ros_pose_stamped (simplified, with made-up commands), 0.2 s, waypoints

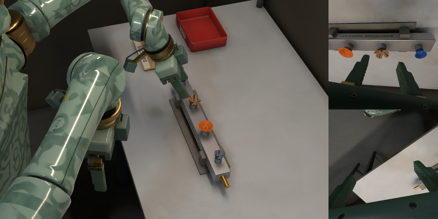R 403 -84 259, 0 0 -100, 0 100 0, 110. L 523 248 132, 42 6 -90, -13 99 1, 52. Base. Camera 561 -595 992, -7 66 -75, 99 11 1
right_pose: {position: {x: 0.4033, y: -0.0841, z: 0.2590}, orientation: {x: 0.000, y: -1.000, z: 0.000, w: 0.001}}
right_gripper: {position: 0.1100}
left_pose: {position: {x: 0.5232, y: 0.2481, z: 0.1323}, orientation: {x: -0.064, y: 0.974, z: 0.017, w: 0.218}}
left_gripper: {position: 0.0522}
base: {forward: 0.0000, left: 0.0000, turn_left: 0.000}

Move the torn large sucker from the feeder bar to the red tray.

right_pose: {position: {x: 0.4030, y: -0.0842, z: 0.2592}, orientation: {x: 0.000, y: -1.000, z: 0.000, w: 0.000}}
left_pose: {position: {x: 0.5277, y: 0.2487, z: 0.1277}, orientation: {x: -0.064, y: 0.974, z: 0.017, w: 0.218}}
